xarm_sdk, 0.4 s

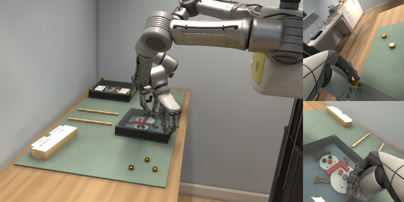R 526 -214 70, -20 17 -97, 96 24 -15, 4, tips 17 40 134, 26 61 136, 7 60 135, -11 44 71. L 429 -19 69, 0 -1 -100, 74 -67 0, 8, tips 16 -37 134, 26 -63 135, 6 -60 134, -11 -46 60. Base. Camera 353 1172 635, 12 -93 -35, -99 -15 6
right.set_servo_cartesian([526.0, -214.2, 69.9, -171.0, -11.9, 102.3])
right.set_gripper_position(34)
right.move_thumb(16.8, 39.9, 134.2)
right.move_index(26.0, 60.9, 135.5)
right.move_middle(6.7, 59.6, 134.6)
right.move_ring(-10.7, 43.7, 71.4)
left.set_servo_cartesian([428.9, -19.1, 69.4, 179.8, 0.5, 48.1])
left.set_gripper_position(69)
left.move_thumb(16.3, -36.8, 134.1)
left.move_index(25.8, -63.4, 135.1)
left.move_middle(6.2, -59.6, 134.4)
left.move_ring(-10.7, -46.2, 60.0)
base.move(0.0, 0.0, 0.0)

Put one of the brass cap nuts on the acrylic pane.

right.set_servo_cartesian([525.7, -214.8, 64.6, -170.8, -12.2, 102.2])
right.set_gripper_position(108)
right.move_thumb(16.4, 39.8, 134.2)
right.move_index(25.6, 60.8, 135.0)
right.move_middle(7.7, 77.6, 141.6)
right.move_ring(-10.7, 43.3, 71.4)
left.set_servo_cartesian([428.1, -19.2, 71.7, 180.0, -0.2, 11.6])
left.set_gripper_position(0)
left.move_thumb(15.3, -54.8, 128.1)
left.move_index(23.4, -53.0, 131.5)
left.move_middle(6.6, -52.4, 131.1)
left.move_ring(-10.7, -45.7, 60.2)
base.move(-0.1, -0.1, 0.0)
